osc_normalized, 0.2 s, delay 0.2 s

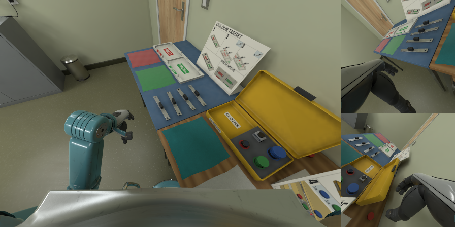R 270 -624 310, 0 0 -100, 97 23 0, 55, tips 15 12 124, 21 81 125, 4 82 125. L 370 184 112, -4 0 -100, -100 0 4, 96, tips 15 12 123, 21 -106 124, 4 -106 125. Base. Head 0 55. Camera 139 0 557, 57 0 -82, 0 -100 0

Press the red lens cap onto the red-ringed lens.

[0.015, -0.031, -0.106, 0.014, -0.001, -0.014, -0.16, 0.000, 0.000, 0.000, 0.000, 0.000, 0.000, 0.000, 0.000, 0.000, 0.000, 0.000, 0.000, 0.000, 0.000, 0.000, -1.00, 0.000, 0.000, 0.000, 0.000, 0.000, 0.000, 0.000, 0.000, 0.000, 0.000, 0.000, 0.000, 0.000, 0.000]
